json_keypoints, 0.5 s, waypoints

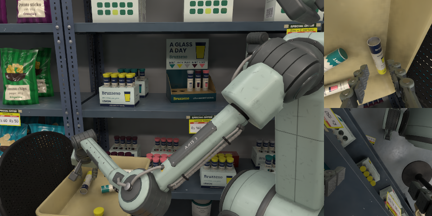R 356 -215 791, 0 0 -100, 0 100 0, 116. L 703 334 538, 54 -22 -81, 60 78 19, 39. Camera -111 674 1028, 72 -64 -26, -67 -75 0
{"right": {"points": [355.7, -215.1, 910.9, 355.7, -283.1, 790.9, 355.8, -147.1, 790.9]}, "left": {"points": [637.9, 359.5, 635.7, 720.2, 356.5, 543.7, 684.8, 310.7, 532.4]}}

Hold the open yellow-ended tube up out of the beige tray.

{"right": {"points": [355.7, -215.0, 910.9, 355.8, -283.0, 790.9, 355.7, -147.0, 790.9]}, "left": {"points": [670.8, 340.9, 595.7, 753.2, 337.1, 503.6, 717.3, 291.7, 492.3]}}
